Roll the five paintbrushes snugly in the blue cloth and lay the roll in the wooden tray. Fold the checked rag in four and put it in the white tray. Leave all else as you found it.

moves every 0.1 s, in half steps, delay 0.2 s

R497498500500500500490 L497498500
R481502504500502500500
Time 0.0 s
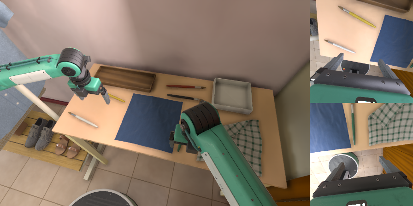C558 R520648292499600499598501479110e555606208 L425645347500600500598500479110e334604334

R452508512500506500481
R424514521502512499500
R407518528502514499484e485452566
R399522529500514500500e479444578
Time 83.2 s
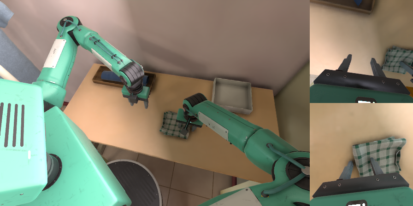C558 R525688330494600501404494526054e563588256 L471667353500600500597500475060e400606412

hold
R494504499501500502488
R490504502501500504478
R485504503502500506500
R488504501502500506490
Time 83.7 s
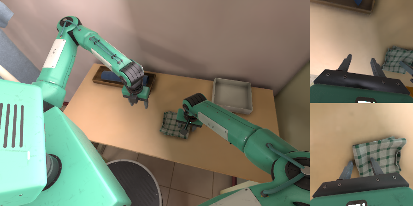C558 R525688330494600501404494526051e563588256 L471667353500600500597500475060e400606412

R486504500502500506500
R486504500502500506490
R484506501501500504490
R486506500501500502494
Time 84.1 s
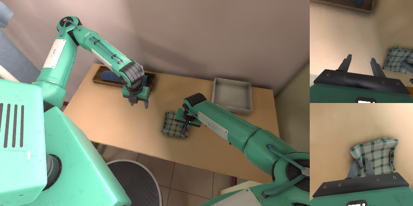C558 R523688331490599502404490526023e563589256 L471667353500600500597500475060e400606412

R484506501500500500494e493498515
R486506500500500500495
hold
R495506496
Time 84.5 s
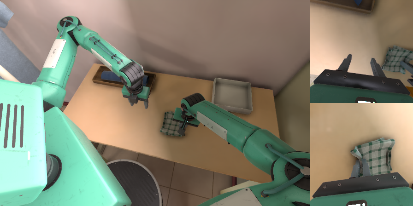C558 R520688332488599503404488526007e563589257 L471667353500600500597500475060e400606412

hold
hold
R498506497498500501490
hold
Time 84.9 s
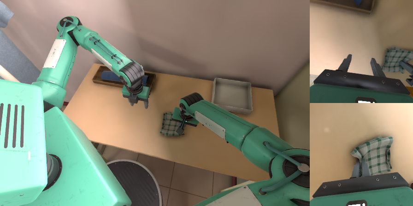C558 R519688332488599504404488526005e562589257 L471667353500600500597500475060e400606412

hold
R491476497499500496500
R481444501499500491500
R475418506496500488500
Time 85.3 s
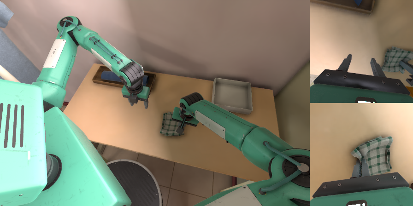C558 R519688332488599503404488526004e562589257 L471667353500600500597500475060e400606412

R475408506496500488500
R488402511496500488500e468442503
R506404515496500491500e473452499
R530408525e484468491
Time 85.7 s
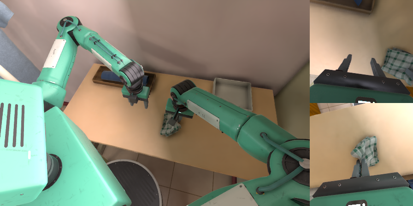C558 R514670333497600501404497526004e557578258 L471667353500600500597500475060e400606412

R552416532
R569430542
R578448548502500499500
R585468555503498498500
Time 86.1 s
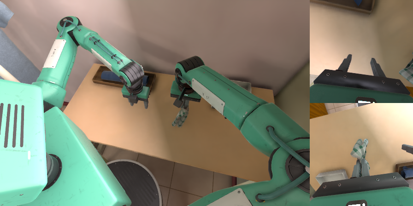C558 R522651340499600499404500526004e553570256 L471667353500600500597500475060e400606412

R587486559
R590496559503500498500
R588500560505500497500e495532542
R591500561506500498500e491534550
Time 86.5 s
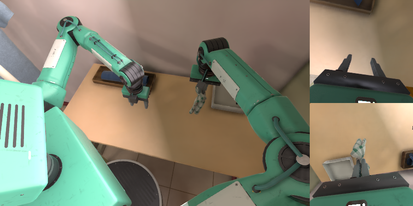C558 R541645353500600501403499525004e554574260 L471667353500600500597500475060e400606412

R588498560
R589502562505500497500
R586510560
R566536542
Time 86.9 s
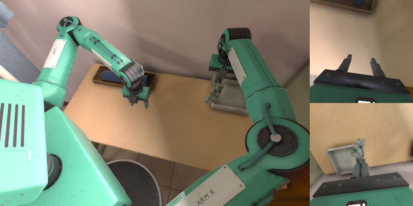C558 R561645367500600503403499525004e552582271 L471667353500600500597500475060e400606412

R546562524503500498500
R532578507
R527576496
R534566489
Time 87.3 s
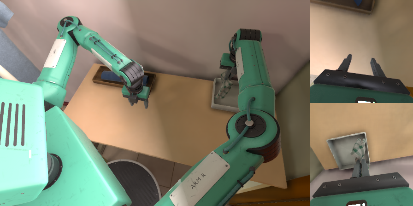C558 R575655375501600505403499525004e549593282 L471667353500600500597500475060e400606412

R546558485
R550552485
R547550484
R537546486
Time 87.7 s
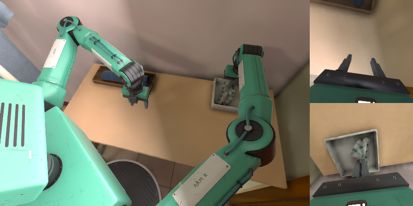C558 R583670373501600506403499525004e552603282 L471667353500600500597500475060e400606412

R529540489
R523538491
R519534492
R511522495
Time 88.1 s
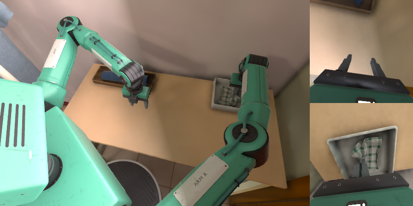C558 R591680371501600506403500525004e552611284 L471667353500600500597500475060e400606412

hold
hold
hold
hold
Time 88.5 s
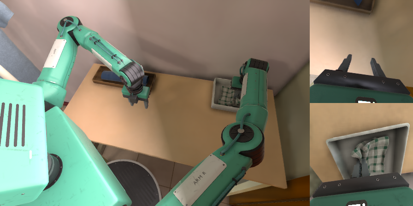C558 R593684371501600506403500525004e552615285 L471667353500600500597500475060e400606412

hold
hold
R497498495
hold
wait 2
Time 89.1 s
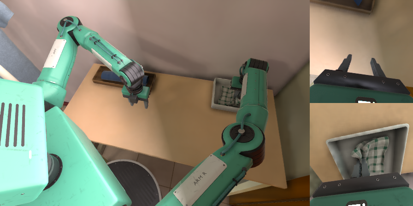C558 R593684371501600506403500525004e552615284 L471667353500600500597500475060e400606412

R508496494500500500525
R514492492500500500530
R508472490
R495448486500500500507
R481434484
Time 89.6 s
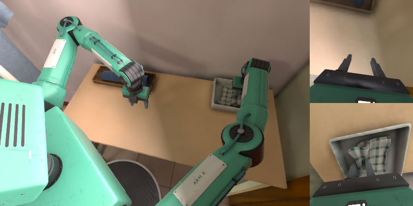C558 R595683370501600506403500525034e552615285 L471667353500600500597500475060e400606412

R463432482500500500506e512442472
R435448480497500500500
R408464476496500501505
R395476476
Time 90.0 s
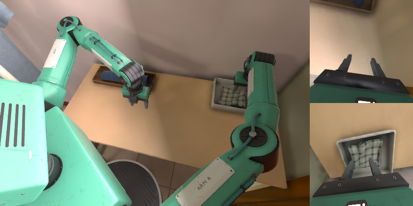C558 R591671368501600506403500525047e555605279 L471667353500600500597500475060e400606412

R395480476497500502506
R395482476495500503500
R397482479494500502500
R416484481
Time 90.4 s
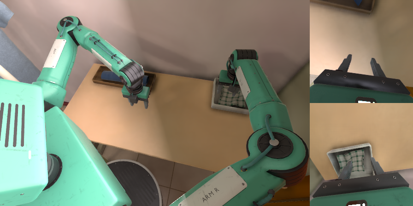C558 R570665363501600503403500525058e557592270 L471667353500600500597500475060e400606412

R438488485
R470494492500500503500e493492505
R491498497500500503503
hold
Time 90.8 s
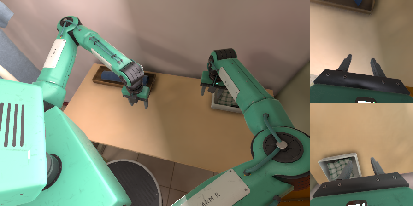C558 R552662359501600500403501525058e556586268 L471667353500600500597500475060e400606412

hold
hold
hold
R516500501496484498500
R535504505495464496496
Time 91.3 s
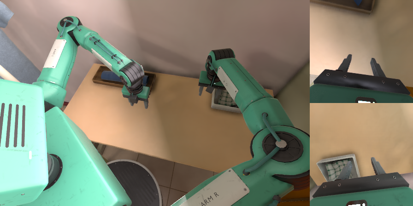C558 R551662359500600500403500525061e555585268 L471667353500600500597500475060e400606412

R550508509492448496500
R563510510490438492495
R568510511489434491500
R572510513487430492500
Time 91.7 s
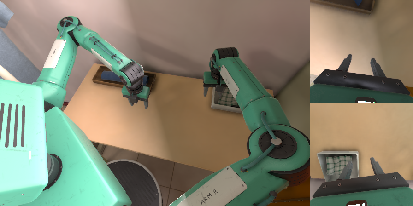C558 R558663360502600496400502501057e555589271 L471667353500600500597500475060e400606412

R571510514488430494500
R571512514490430492496
R572510513489430491500
R572510513489430491500
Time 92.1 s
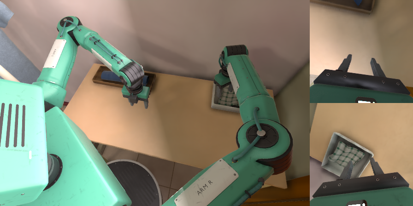C558 R573665364511599491413505451055e553596277 L471667353500600500597500475060e400606412

R568510514490432492500
R562508513490438492497
R546506510493452493500
R532502507495468496500
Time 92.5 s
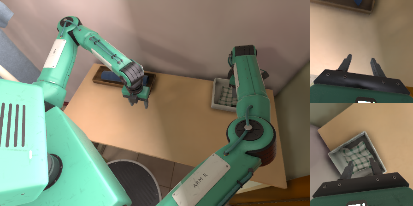C558 R589668367521597491450503414051e551603283 L471667353500600500597500475060e400606412

R516500501499482498500
hold
hold
hold
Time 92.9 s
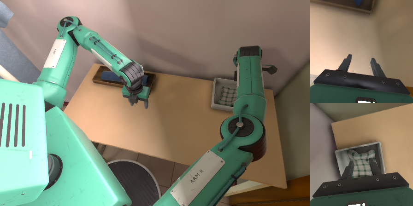C558 R597670369526596493474500403048e549606286 L471667353500600500597500475060e400606412

R502516496
R507536495
R509542496
R508538494
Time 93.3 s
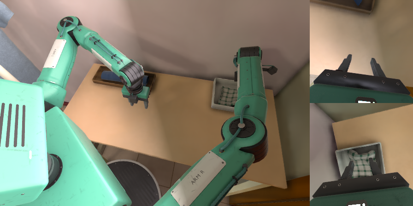C558 R597671369526596494475501403048e550607285 L471667353500600500597500475060e400606412

R510532493
R510528493
R507524495
R504518495
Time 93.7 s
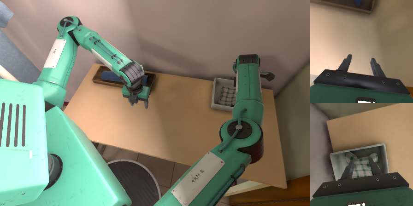C558 R599680368526596494474501403048e550612286 L471667353500600500597500475060e400606412

R502516496
R500514497
hold
hold
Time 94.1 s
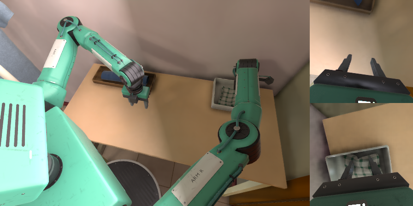C558 R601685368526596494474501403048e550615287 L471667353500600500597500475060e400606412

hold
R499500496
R499504496
hold
